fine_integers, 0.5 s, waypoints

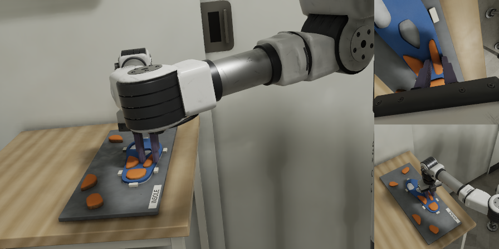R 670 56 35, 1 0 -100, -93 -36 -1, 23. Base. Camera -34 846 471, 56 -76 -33, -82 -56 -11
67012,5550,3492,-25897,17715,-96,2282,0,0,0

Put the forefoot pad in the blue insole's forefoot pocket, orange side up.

66820,9665,6016,-26852,16248,-39,4682,-11,-3,0
